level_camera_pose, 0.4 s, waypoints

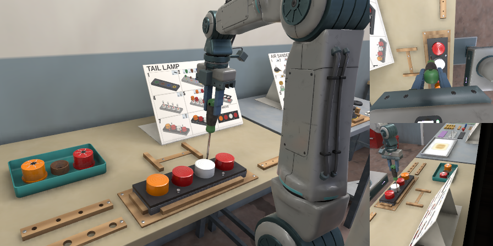R 94 276 754, 1 100 0, 59 -1 -81, 31. Base. Camera 1351, 2 40 92, 100 -6 0
R524569439501600500559499419031 B500500500

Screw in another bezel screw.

R523570438500600500467500406021
